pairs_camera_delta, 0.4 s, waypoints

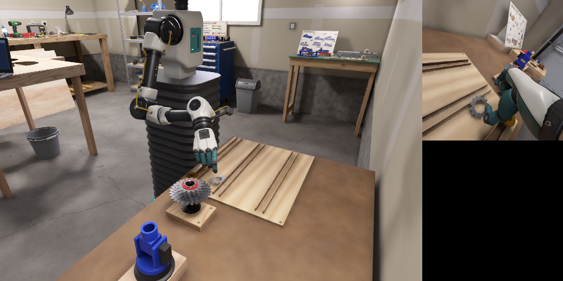R 14 95 826, 19 95 23, 3 23 -97, 36, tips 15 12 112, 15 82 113, 6 43 75, -10 40 66, -22 39 59. Base. Camera 1300, 0 -90 -44

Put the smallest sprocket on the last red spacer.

position x=+5 y=+21 z=+28 rotation rx=+8.4 ry=+14.1 rz=+3.5 grip=-1 thumb thumb_x=-1 thumb_y=+0 thumb_z=+0 index index_x=+0 index_y=+0 index_z=+0 middle middle_x=+0 middle_y=+0 middle_z=+0 ring ring_x=+0 ring_y=+0 ring_z=+0 little little_x=+0 little_y=+0 little_z=+0 | base forward=+0 left=+0 turn_left=+0.0
